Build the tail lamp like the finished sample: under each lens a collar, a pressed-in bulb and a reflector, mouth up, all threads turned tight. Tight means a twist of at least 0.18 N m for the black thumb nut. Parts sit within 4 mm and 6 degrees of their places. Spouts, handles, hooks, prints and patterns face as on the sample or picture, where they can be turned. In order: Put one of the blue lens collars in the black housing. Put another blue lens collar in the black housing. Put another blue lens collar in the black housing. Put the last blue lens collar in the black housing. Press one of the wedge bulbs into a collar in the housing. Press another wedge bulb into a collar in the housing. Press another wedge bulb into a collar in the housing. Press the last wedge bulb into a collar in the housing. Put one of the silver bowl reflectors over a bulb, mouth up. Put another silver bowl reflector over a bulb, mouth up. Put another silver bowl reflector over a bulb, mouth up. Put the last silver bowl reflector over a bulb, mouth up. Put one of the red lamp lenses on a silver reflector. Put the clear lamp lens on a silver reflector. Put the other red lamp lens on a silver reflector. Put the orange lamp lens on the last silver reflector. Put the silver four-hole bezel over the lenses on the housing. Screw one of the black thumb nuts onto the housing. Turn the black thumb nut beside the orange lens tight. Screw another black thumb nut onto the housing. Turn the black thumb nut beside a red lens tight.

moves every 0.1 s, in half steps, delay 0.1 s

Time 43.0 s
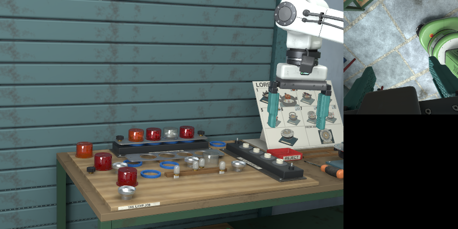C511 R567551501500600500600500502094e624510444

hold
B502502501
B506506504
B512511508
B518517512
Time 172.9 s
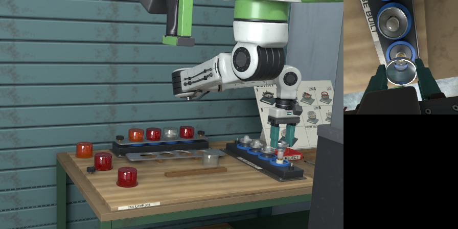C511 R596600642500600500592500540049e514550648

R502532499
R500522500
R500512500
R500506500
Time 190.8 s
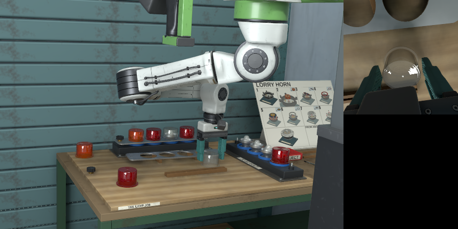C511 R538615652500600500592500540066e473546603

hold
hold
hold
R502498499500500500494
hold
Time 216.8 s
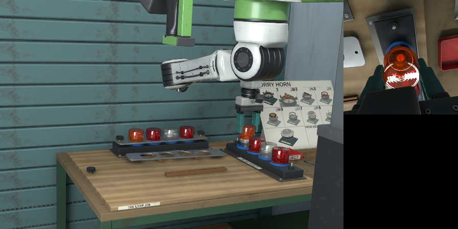C511 R575600690500600500592500540056e505542645

R500506500
hold
hold
R500506500
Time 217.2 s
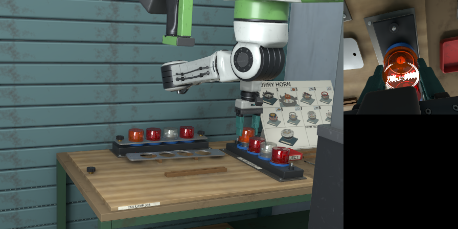C511 R575601690500600500592500540056e505543645

R500512500
R500516500
R500516500
R502516499e500500500
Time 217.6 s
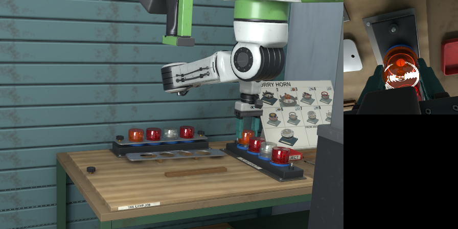C511 R575604690500600500592500540056e505545644

R502512499500500500512e501500502
R500506500
hold
hold
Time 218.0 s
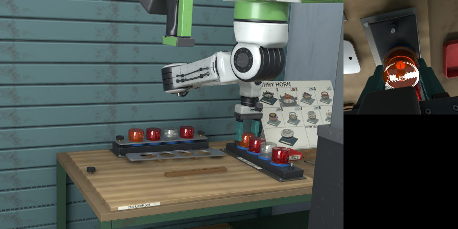C511 R575606690500600500592500540060e506545644

hold
hold
hold
hold
R500486500
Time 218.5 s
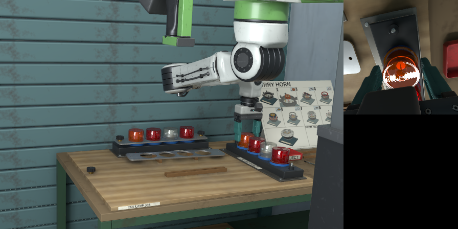C511 R575606690500600500592500540068e505545644

R499470498
R492450497500506500500
R481440493500514500523
R465452488500524500500
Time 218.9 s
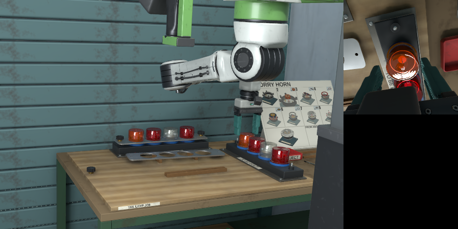C511 R573597689500600500593499535068e503541644

R453476483498532501500e463478476
R446494481498538501500e455484467
R444498482500538500500e458492465
R446502481500538500500e460496463
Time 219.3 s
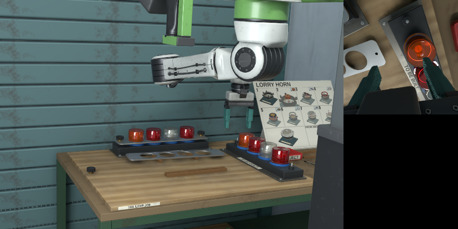C511 R562594686500600500599500510083e494537638

R446502481500538500500e461496462
R446502481500538500500e464496462
R444502482500538500500e461490459
R446502481500538500500e464490459
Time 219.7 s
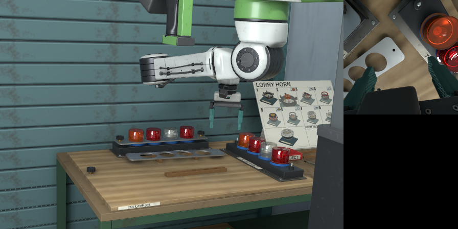C511 R550594682500600500598500482091e486536629

R446502481498538501500
R446502481500540500500
R446502481500540500500
R446502481500538500500
